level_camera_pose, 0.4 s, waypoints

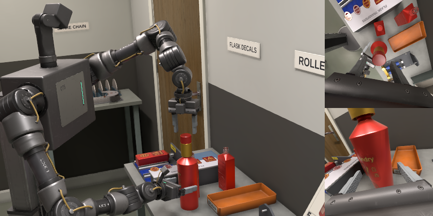R 34 753 1495, 71 21 67, 69 0 -72, 101. L 52 532 1515, 0 100 -1, 91 0 -41, 65. Base. Camera 1738, -2 28 96, 100 7 0
R508688624571521567569500428101 L513633629500600499591500459065 B500500500

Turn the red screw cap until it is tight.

R499685615571520567569500427102 L501625637500600500591500459065
